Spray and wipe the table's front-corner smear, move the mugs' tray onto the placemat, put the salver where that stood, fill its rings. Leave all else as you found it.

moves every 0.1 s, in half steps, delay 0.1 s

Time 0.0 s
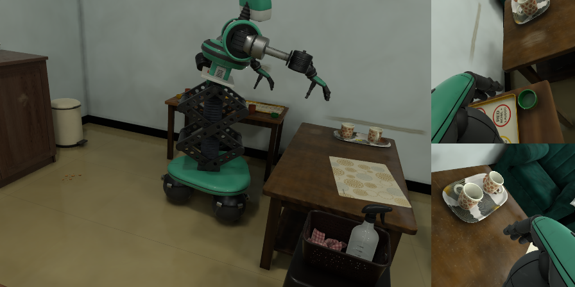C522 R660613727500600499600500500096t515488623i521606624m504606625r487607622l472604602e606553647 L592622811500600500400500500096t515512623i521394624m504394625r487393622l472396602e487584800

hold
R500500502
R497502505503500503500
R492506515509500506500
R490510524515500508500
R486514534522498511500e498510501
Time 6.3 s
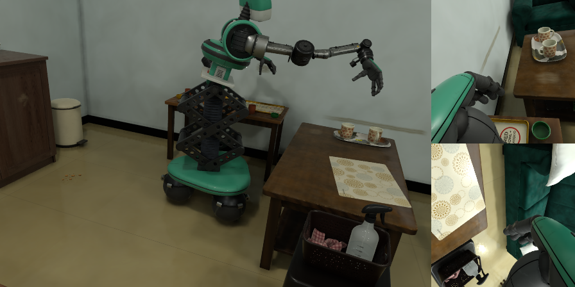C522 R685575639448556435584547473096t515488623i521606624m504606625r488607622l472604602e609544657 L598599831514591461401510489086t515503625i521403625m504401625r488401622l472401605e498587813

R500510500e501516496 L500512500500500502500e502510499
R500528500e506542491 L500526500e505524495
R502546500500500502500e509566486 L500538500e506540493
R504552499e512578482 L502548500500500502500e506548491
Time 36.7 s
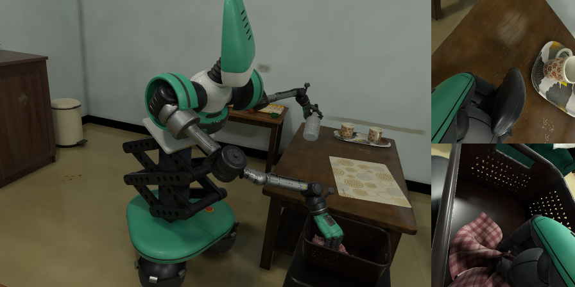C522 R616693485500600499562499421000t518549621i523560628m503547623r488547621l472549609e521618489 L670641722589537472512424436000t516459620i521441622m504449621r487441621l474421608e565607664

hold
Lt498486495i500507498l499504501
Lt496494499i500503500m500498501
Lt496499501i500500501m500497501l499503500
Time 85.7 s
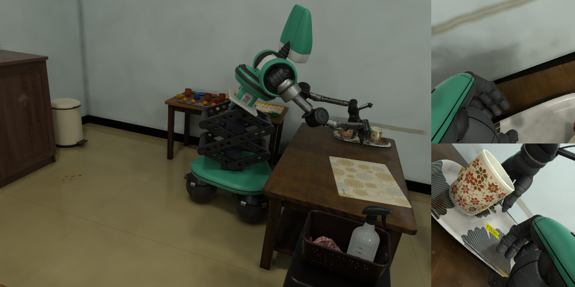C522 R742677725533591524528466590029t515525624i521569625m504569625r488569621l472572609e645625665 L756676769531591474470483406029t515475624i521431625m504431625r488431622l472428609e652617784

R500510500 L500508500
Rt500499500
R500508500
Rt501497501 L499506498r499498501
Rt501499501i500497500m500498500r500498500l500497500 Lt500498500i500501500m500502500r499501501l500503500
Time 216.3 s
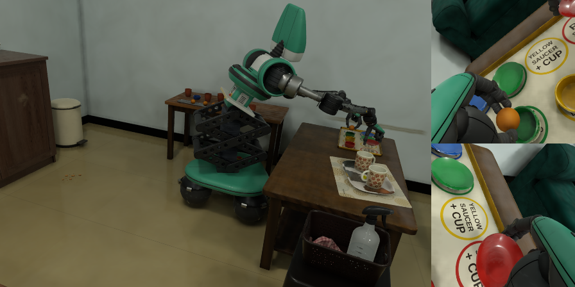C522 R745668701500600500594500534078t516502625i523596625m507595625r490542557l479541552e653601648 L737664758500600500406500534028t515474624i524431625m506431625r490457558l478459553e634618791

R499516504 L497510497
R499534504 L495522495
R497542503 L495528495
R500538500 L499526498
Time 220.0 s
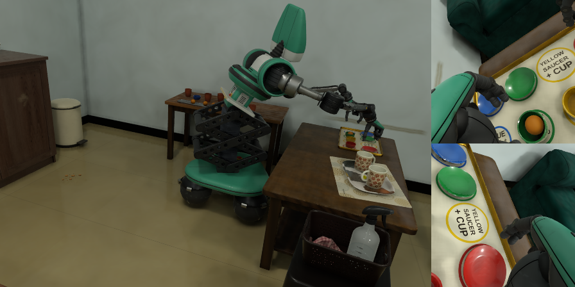C522 R743663703500600499593500538083t515498624i524596625m506595625r490540566l479539559e652598644 L736653759500600500403500525056t515489624i524418626m506417625r490459566l479461559e634617794

R418456534500488502500t500503500i500499500m500499500 L479470553500480500500
R404482541500488502500t500507500i500498500m500497500r500500499l500500499 L484494541500488500500
R402494543500488502500t500503500i500495500m500496500r499500500l500500501 L491498521500494500500
R400498542500488502500t500504500i500495500m500495500l500500501e486500474 L497498503
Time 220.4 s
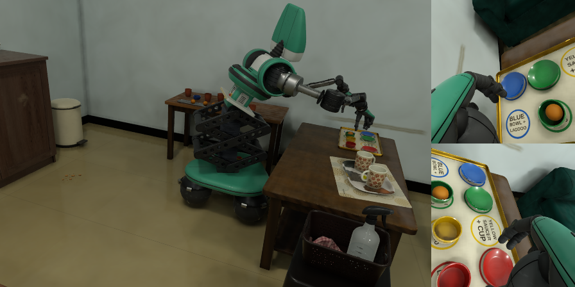C522 R726649710501600500588499547062t515509624i524586625m506585625r491540565l479539559e649594634 L732642770501600500400501507074t515498624i524408626m506408625r490459566l479461559e631618800

R397500544500490502500t500501500i500499500m500499500r500500501e488500481
R397500544500490502500t500506500i500498500m500498500r500500499l500500499e491504488
R399500544500488500500t500501500i500499500m500499500r500500501l501500500e492506492
R411502539500490500500t500503500i500497500m500497500r500500499l500500499e497506497
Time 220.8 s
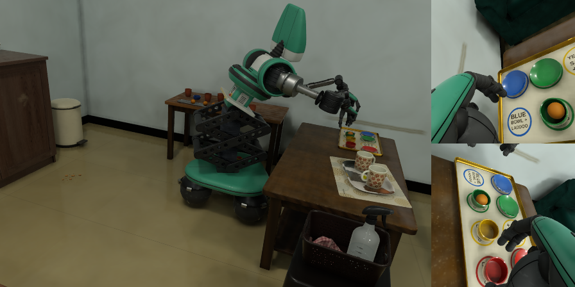C522 R704649719500600500584500554053t515514624i524582625m506581625r490540566l479539560e646595630 L732641770500600500400500506075t515498624i524408626m506408625r490459566l479461559e631618801

R429500531501492502500t500498500i500499500m500501500r500500501l500500501
R452500520m500501500
R479498510i500501500
R495500503500498500500
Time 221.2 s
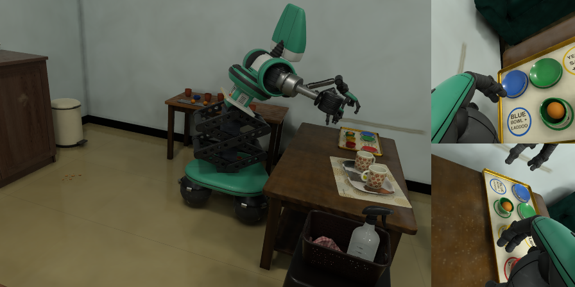C522 R689649726500600500581500559050t515515624i524580625m506580625r490540566l478539560e645596629 L732642770500600500400500506075t515498624i524408626m506408625r490459566l479461559e631618801

R500500500
hold
B499501501
B497502507
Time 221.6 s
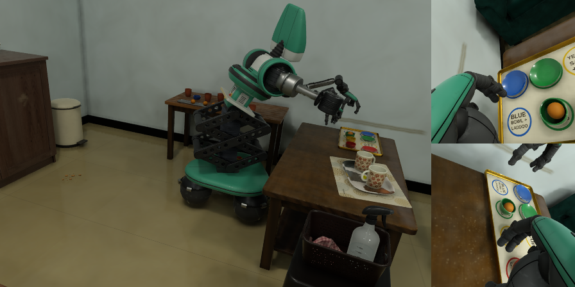C522 R688649726500600500580500559052t515514624i524580625m506580625r490540566l478539560e645596629 L732642770500600500400500506075t515498624i524408626m506408625r490459566l479461559e631618801

B494504515
B491507523
B488509531
B485511539
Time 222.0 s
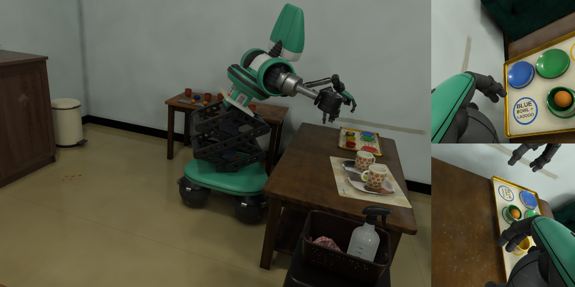C522 R686649732500600500579500562052t515514624i524580625m506580625r490540566l478539560e646596635 L728642777500600500400500503075t515498624i524408626m506408625r490459566l479461559e625618806

B482513546
B479515552
B477516558
B475518563
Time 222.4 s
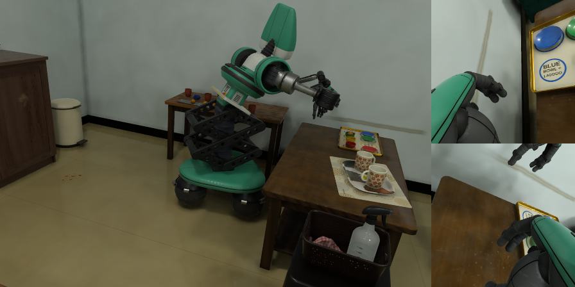C522 R673649757500600500569500573052t515514624i524580625m506580625r490540566l478539560e648596654 L709642808500600500401500489075t515498624i524408626m506408625r490459566l479461559e604618821

B473519568
B470520572
L498498500 B469521576
B468522579
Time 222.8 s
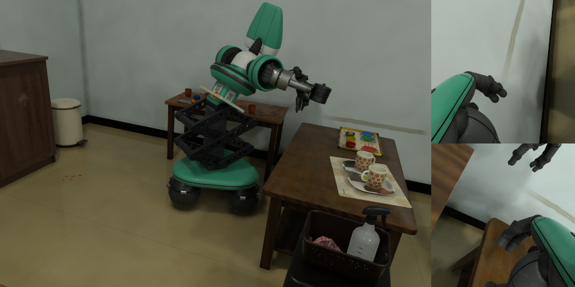C522 R650649790500600500552500585052t515514624i524580625m506580625r490540566l478539560e647596684 L674642847500600500405500468075t515498624i524408626m506408625r490459566l479461559e570618837

B467522581
B467522582
B467522583
B467522582
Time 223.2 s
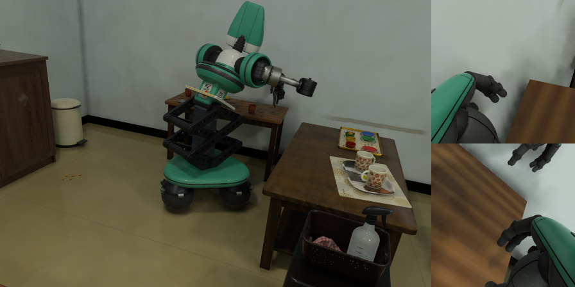C522 R614649821500600500530500595052t515514624i524580625m506580625r490540566l478539560e637596717 L623642882500600500416500446075t515498624i524408626m506408625r490459566l479461559e524618847

B467522581
B468522579
B469521576
B471520572
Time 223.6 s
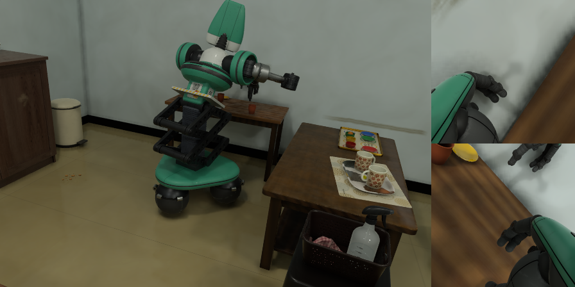C522 R571649842500600500505500600052t515514624i524580625m506580625r490540566l478539560e619596748 L565642904500600500432500427075t515498624i524408626m506408625r490459566l479461559e478618846

B473518568
B475517564
B477516558
B479515552
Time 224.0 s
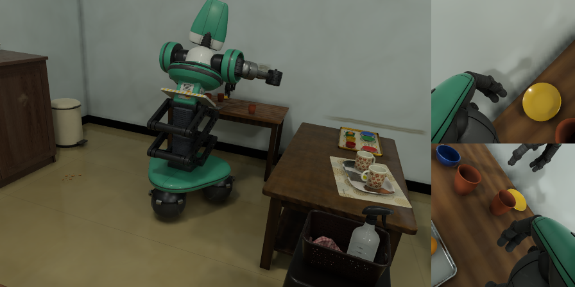C522 R531649852500600500484500599052t515514624i524580625m506580625r490540566l478539560e598596769 L513642911500600500448500414075t515498624i524408626m506408625r490459566l479461559e439618836

B482513545
B485511538
B488509531
B491507524
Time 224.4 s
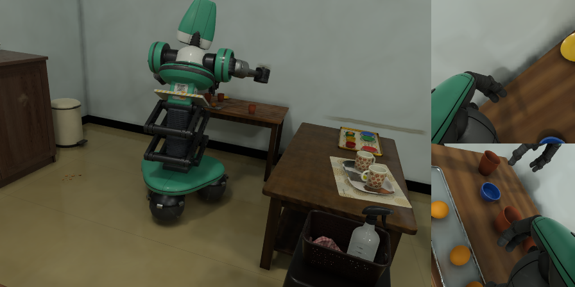C522 R504649853500600500470500596052t515514624i524580625m506580625r490540566l478539560e581596781 L477642909500600500461501408075t515498624i524408626m506408625r490459566l479461559e415618825

B494505516
hold
hold
hold
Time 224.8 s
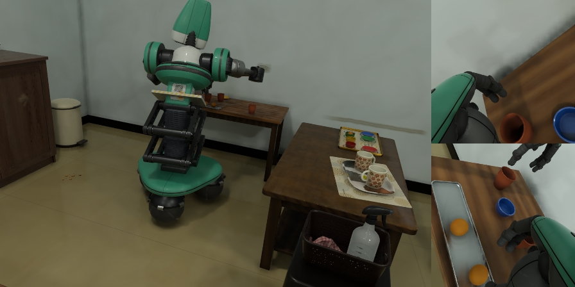C522 R494649853500600500466500594052t515514624i524580625m506580625r490540566l478539560e575596785 L464642907500600501466501406075t515498624i524408626m506408625r490459566l479461559e407618820

hold
hold
L488516507
R500506500t500502500i500498500m500498500 L477536517t500498500i500502500m500502500
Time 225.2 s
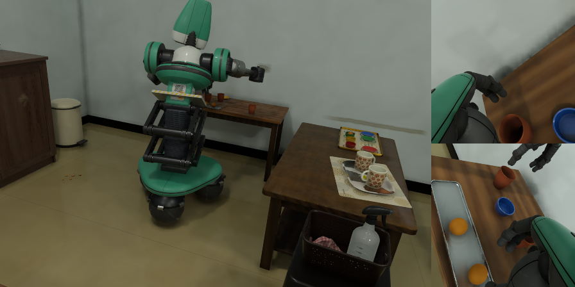C522 R494649853500600500466500594052t515514624i524580625m506580625r490540566l478539560e575596785 L464642908500600500466500406075t515498624i524408626m506408625r490459566l479461559e407618820

R499534498t500505500r500500499l501500499 L473558520t500496500i500501500
R499562496t500502500i500498500 L475570519t501493500i500502500m500503500r500500498l500500498
R500564498t500501500 L485566513t500497500i500503500m500504500r500500501l500500501
R500552500t500505499i500496499m500497499r500501499l500501499 L495548505500500500500t500497500i500501500m500502500r500500501l500500501
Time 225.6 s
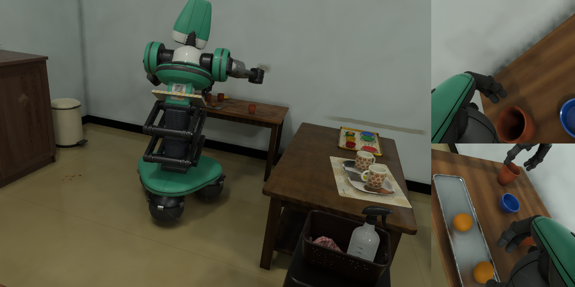C522 R494654853500600500466500594047t515516624i524579625m506579625r490540566l479539560e575599784 L460651911500600500466500406071t515496624i524409626m506410625r490459566l479461559e406620818

R500540500t500504500i500495500m500495500r500500501l500500501 L500530500t500493500i500504500m500504500r500500498l500500499
R500530498i500495500r500500501l500500501 L500520498t500498500m500504500r500501500l500501500
R500516500t499499500i500500501m500501500 L500510498i500504500m500503500r500500501
Rt500505500i500498500m500498500r500500499l500500499 Lt500498500i500501500r500500501l500500501
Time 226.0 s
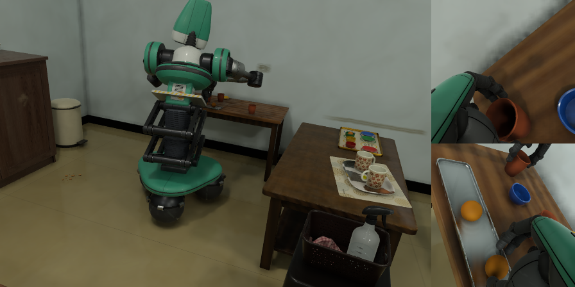C522 R494665852500600500466500594040t516520624i524575625m506575625r490540566l479539559e573604783 L459661912500600500466500406061t515489624i524413626m506414625r490459565l479461559e407622817

Rt500501500i500499500r500501500l500500499 Lt500501500i500502500r500500501
Rt500502500i500497500m500498500r500500499 Lt500498500i500502500m500503500
Rt500501500i500498500m500499500r500500501 Lt500493500i500508500m500508500
Rt500507500i500493500m500494500l500500501 Lt500488500i500511500m500512500
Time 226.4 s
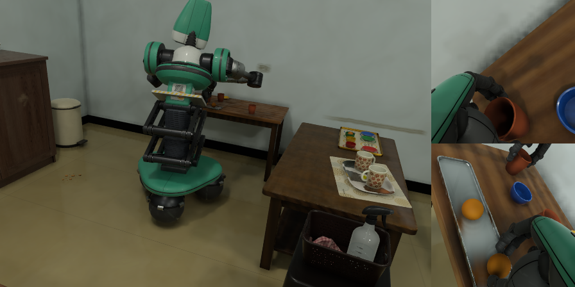C522 R494667853500600500466500594035t515522624i524572625m506573625r490540566l479539559e573604783 L459662912500600500466500406058t515489624i523416626m506416625r490460566l478461559e407622817

Rt500511500i500489500m500488500 Li500512500m500511500
Ri500494500m500489500 Lt500498500i500499500m500500499r500500499
Rt500502499i500499499m500499499 Lt500493499i500499499m500500499r500500497l501500498
Rt500506498i499499499m500499498r500500498l501500498 Lt501492499
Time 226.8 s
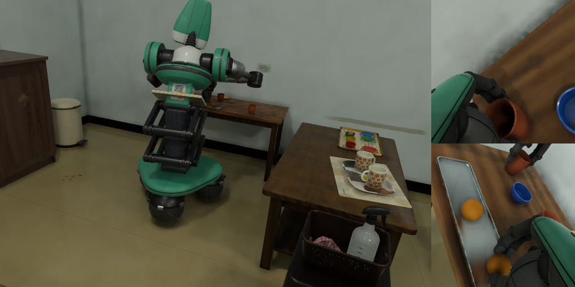C522 R494666853500600500466500594026t515525625i524565626m506568627r490540567l478539560e573604783 L459662912500600500466500406049t515487625i524423626m506423626r490460566l478461559e407622817

Rt500509497i499498499m500498498r500500497 Lt500491499i499504499m500505499r500500497l501500497
Ri499496499m500496498l501500497 Lt500493499m500506499r500500497
Rr500500497l501500497 Lr500500497l500500498
Rm500495498r500500497 Li500504500r500500497l500500498
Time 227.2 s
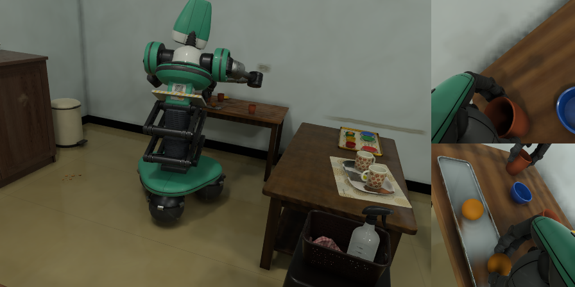C522 R494667853500600500466500594026t515526624i524566625m506569625r490540564l479539558e573604783 L459662912500600500466500406049t515484624i523421625m506421625r490460562l479461556e407622817

Rm500495499r500500497l500500498
Rt500506499i500498499m500497499r500500497l500501498 Lr500499498l500499498
Ri500498500r500501498
Rl500501499
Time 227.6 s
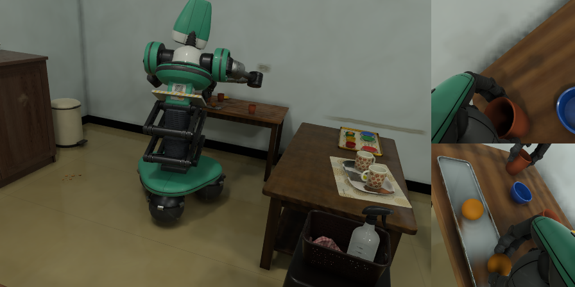C522 R494667853500600500466500594026t515526624i524566625m506569625r490540561l479539555e573604783 L459662912500600500466500406049t515485624i524421625m506421625r490460560l479461554e407622817

Rr499501499 Lr499499499l500499499
hold
hold
R498476500e503484505 L498476500r500499499
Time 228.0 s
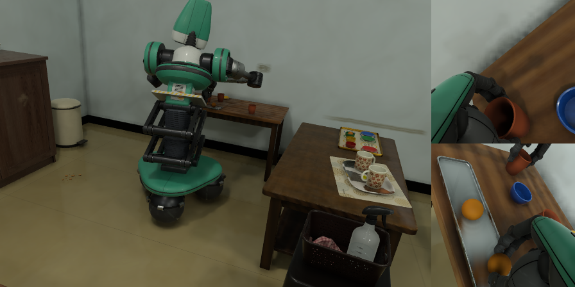C522 R494667853500600500466500594026t515526624i524566626m506569625r490541559l479540554e573604783 L459662912500600500466500406049t515485624i524421625m506421625r490459558l478459553e407622817

R496452501e504474509 L496450499500496500500
R490426508500504500500 L489424495500490498500
R479418518498508500500 L478418491500484500500
R459432536500508500500 L455428483500478500500
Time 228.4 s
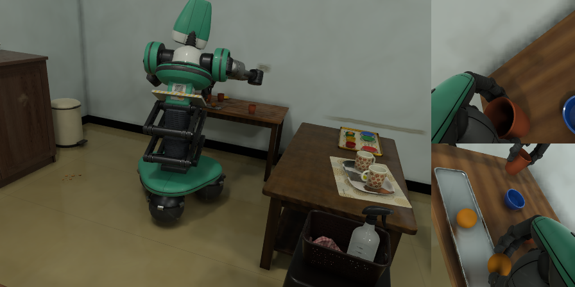C522 R493658853500600500467500594026t515526624i524566626m506569625r490541559l479540554e574600785 L458653912501600500469500405049t515485624i524421625m506421625r490458558l478459553e405621818

R443458552500510498500 L434450476500476500500
R431480560500510498500e428494563 L419476471498478500500
R426492563500508500500t501506499i499497499m500496499r500501500e420496559 L413492467498480500500
R425498565500508500500t501507499i499496499e414500552 L409500466500480502500
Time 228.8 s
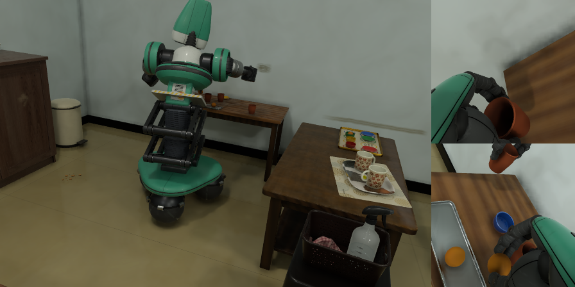C522 R481647864500600500474500596026t515526624i524566626m506569625r490541559l478540554e562597797 L445641907501600500485501401049t515485624i524421625m506421625r490458558l478459553e397622816

R430498562502508500500t501508498m500495499r500501499l500501499e414500544 L413502467500480502500
R441496552502506500500e427498530 L426500473498484500500
R456500539502504500500m500496499r500501498e442498519 L445500479498488500500
R477500521 L470500489
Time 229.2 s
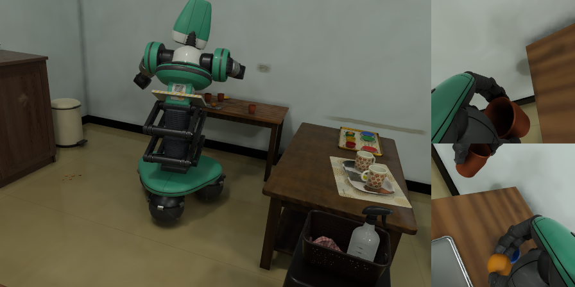C522 R466647877500600499479501598026t516526624i524566626m506569625r490542559l478541553e544597806 L426642900501600500499500400049t515485624i524421625m506421625r490458558l478459553e385625808

R494500507502502500500 L491500496500498502500
Rt500507499i500497499
Rt500505499m500497499r500500501
Rr500499501l501499501
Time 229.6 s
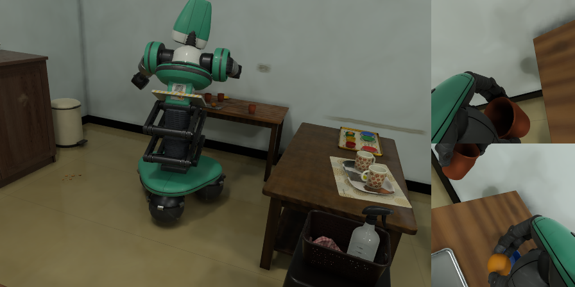C522 R463647879500600499480501598026t516526624i524566626m506569625r490543558l478541553e539597808 L423642899500600500502500400049t515485624i524421625m506421625r490458558l478459553e383625807

Rt500506499i500498500 B501499497
Rr500500501 B503498491
B506496484
B509494477
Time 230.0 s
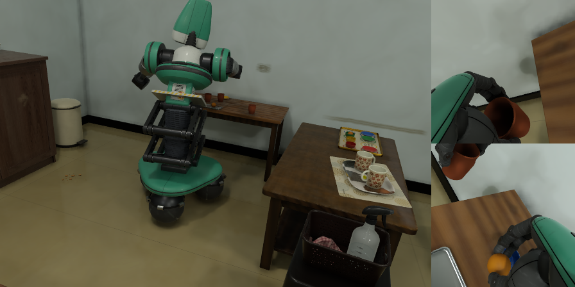C522 R466647880500600500481500598026t516526624i524566626m506569625r490542559l479540553e541597807 L425642900500600500501500400049t515485624i524421625m506421625r490458558l478459553e384625808

B511492471
B512491465
R500498498 B514490459
B516488453
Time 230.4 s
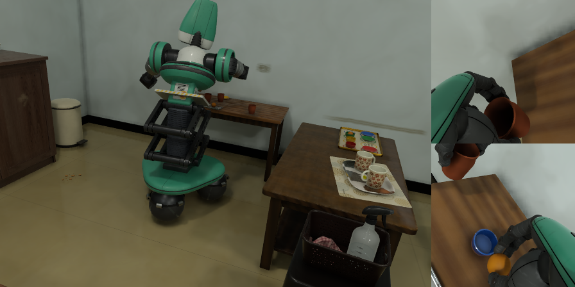C522 R481647882500600500488500599026t516526625i524566626m506569625r490542559l479540554e553597804 L442642905500600500494500400049t515485624i524421625m506421625r490458558l478459553e397625818

B518486447
B520485442
B522484438
B523482434
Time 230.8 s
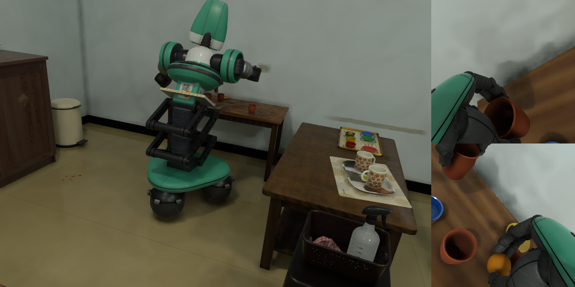C522 R518647883500600500506500600026t516526625i524566626m506569625r490542559l479540554e574597794 L484642912500600500477500403049t515485624i524421625m506421625r490458558l478459553e422625833

B524481430
B525480426
B526479423
B527479421
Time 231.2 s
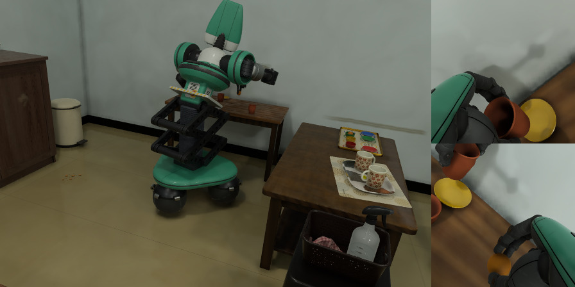C522 R563647875500600500527500596026t516526625i524566626m506569625r490542559l479540554e599597776 L536642911500600500457500410049t515485624i524421625m506421625r490458558l478459553e458625847

B527478419
B528478417
B528477416
B528477416
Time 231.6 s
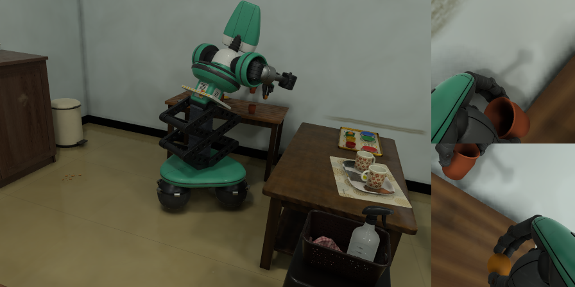C522 R612647854500600500549500587026t516526625i524566626m506569625r490542559l479540554e622597750 L594642896500600500436500423049t515485624i524421625m506421625r490458558l478459553e503625853

B528477416
Lt501492499 B528478417
B528478418
B528479420
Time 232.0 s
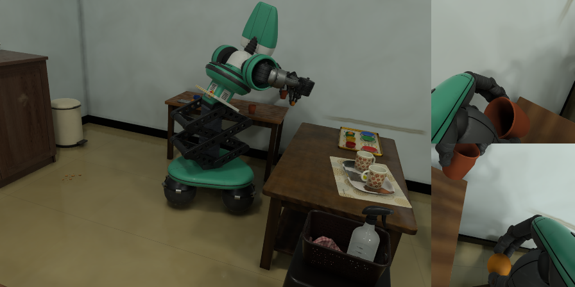C522 R656647821500600500570500571026t516526625i524566626m506569625r490542559l479540554e639597717 L649642865500600500419500442049t515485624i524421625m506421625r490458558l478459553e550625847

B527479422
B525480425
B524481428
B523482432
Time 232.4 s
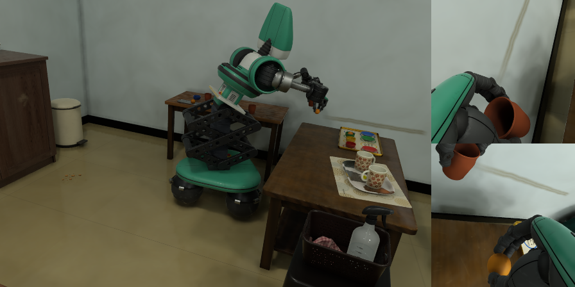C522 R688647780500600500585500553026t516526625i524566626m506569625r490542559l479540554e646597684 L692642825500600500407500463049t516485624i524421625m506421625r490458558l478459553e591625831

B522483436
B521485441
B519486446
B517487451
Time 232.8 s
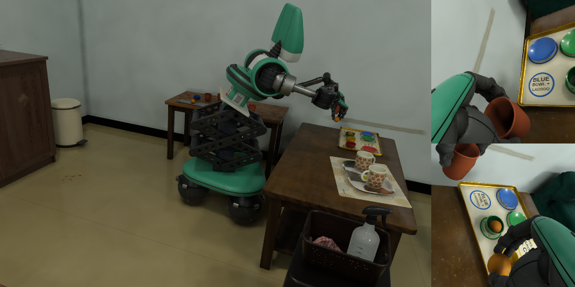C522 R706647742500600500594500535026t516526625i524566626m506569625r490542559l479540554e647597656 L719642785500600500402500482049t516485624i524421625m506421625r490458558l478459553e621625811

B515489456
B513490462
B511492469
B509494475
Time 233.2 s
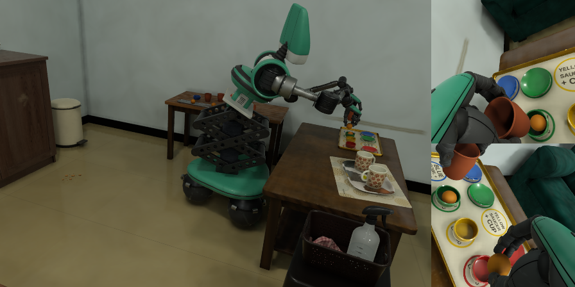C522 R714647714500600500598500522026t516526625i524566626m506569625r490542559l479540554e643597636 L733642755500600500400500496049t516485624i524421625m506421625r490458558l478459553e640625793

B507496481
B504497488
B502498495
hold
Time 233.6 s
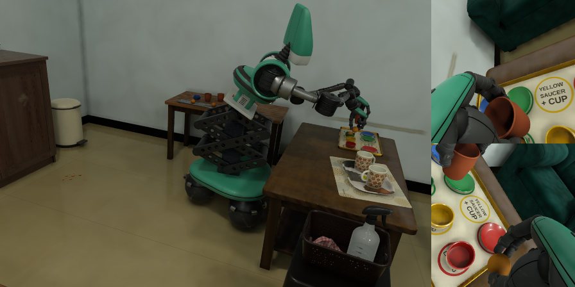C522 R716647701500600500599500516026t516526625i524566626m506569625r490542559l479540554e641597628 L738642741500600500400500502049t516485624i524421625m506421625r490458558l478459553e647625785

hold
hold
hold
L518498504
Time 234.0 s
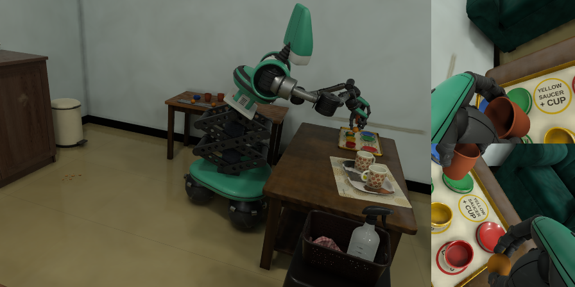C522 R716647701500600500599500516026t516526625i524566626m506569625r490542559l479540554e641597628 L738642741500600500400500502049t516485624i524421625m506421625r490458558l478459553e647625784

L541498510
L560496514
L574498517500498500500
L576510518
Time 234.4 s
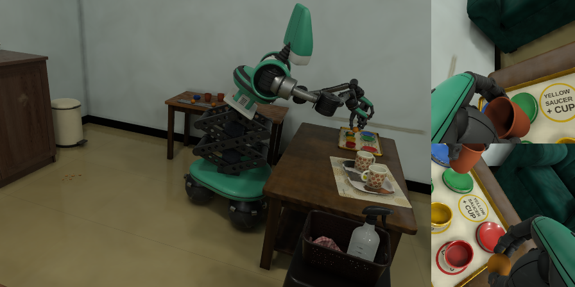C522 R716647701500600500599500516026t516526625i524566626m506569625r490542559l479540554e641597628 L746642743500600500400500502049t516485624i524421625m506421625r490458558l478459553e651622781

Rt501506499i499497499 L572524517
L554548515
L535564508
L519564506500498498500t499492499
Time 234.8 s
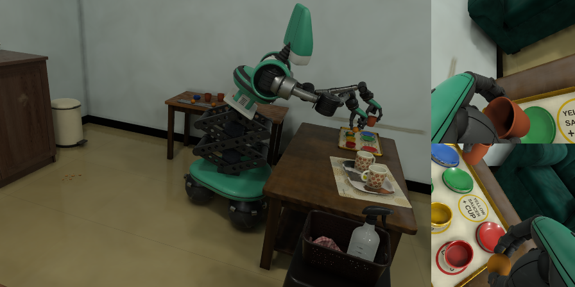C522 R716647701500600500599500516026t516526625i524566626m506569625r490542559l479540554e641597628 L761647746499600500400499501049t516485624i524421625m506421625r490458558l478459553e658616774

L512548503
L506526501
L500506500500500498500
hold
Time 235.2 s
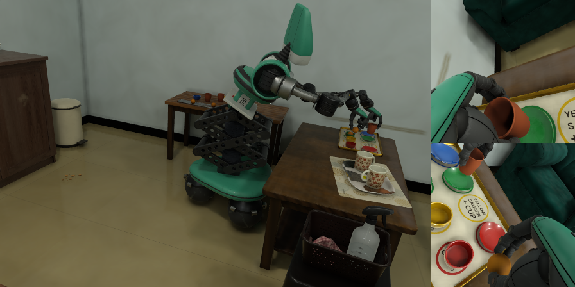C522 R716647701500600500599500516026t516526625i524566625m506569625r490542559l479540554e641597628 L764658746499600500400499500049t515485624i524421625m506421625r490458558l478459553e659616771

hold
R503514513
R508530529
R510546543500498500500
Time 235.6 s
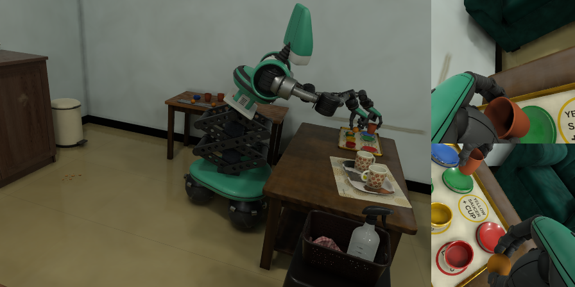C522 R717648702500600500599500516026t516526625i524566625m506569625r490542559l479540554e641597629 L764658746500600500400500500049t515485624i524421625m506421625r490458558l478459553e658617771

R513556548 L500502500
R511566542500498498500 L498516501
R508570529500498498500t500507498m500496499 L498532501
R503558513t500508498r500500499e496518526 L498540501
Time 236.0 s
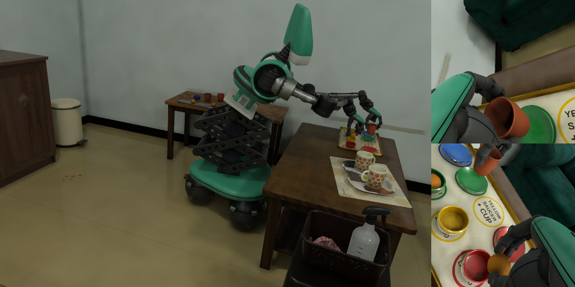C522 R719660711500600500599500517026t516526625i524566625m506569625r490542559l479540554e642603640 L764660747500600500400500500049t515485624i524421625m506421625r490458558l478459553e658617771

R501538504i500496499l500501499 L498538500500498498500
R500522500 L500528500
R498518500t500505499i500498499m500497499 L500522500500500500500t501494500i499502500m500504499
R500510500t500502500i499499500m500499500l500499500 Lt500498500i500501500m500501500
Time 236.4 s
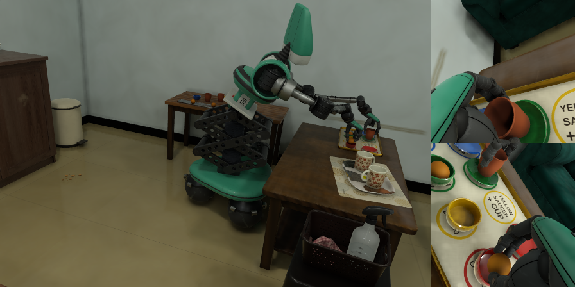C522 R720670713500600500598500517026t516526624i524566625m506569626r490542558l478541553e641606644 L764668747500600500400500499049t515485624i524421625m506421625r490458558l478459553e657619770

Rt500499500i499501500m500501500l500499501 L498502500t500501500i500499500m500499500
Rt500499500i500502500 Lt500501500m500498500
Rt500498500i500502500m500502500 Lt500502500i500498500m500498500
Ri500504500r500500502l501500502 Lt500502500i500498500m500498500
